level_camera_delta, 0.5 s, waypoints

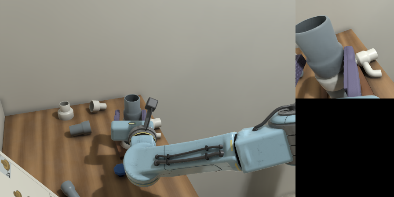R -17 514 757, -4 -2 100, 100 3 4, 59. Base. Camera 625, 0 52 85, 100 0 0

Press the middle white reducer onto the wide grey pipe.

R496471453474512524500 B500500500
